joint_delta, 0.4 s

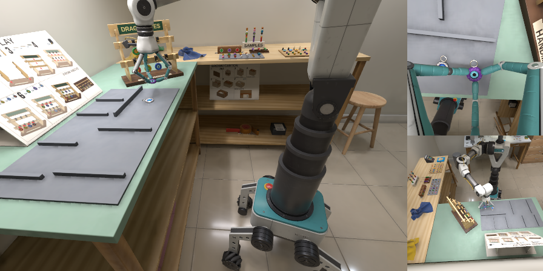R joints 100 23 -106 72 -86 76 -32, 646 -55 856, 8 -3 -100, -16 -99 1, 28, tips 0 -21 165, 18 11 166, -17 11 166. Torso joints 303. Base. Camera 145 608 1143, 31 -75 -58, -93 -35 -5

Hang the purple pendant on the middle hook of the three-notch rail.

R599545443643324472853485t500511495i487491493m513491493 T499 B500500500
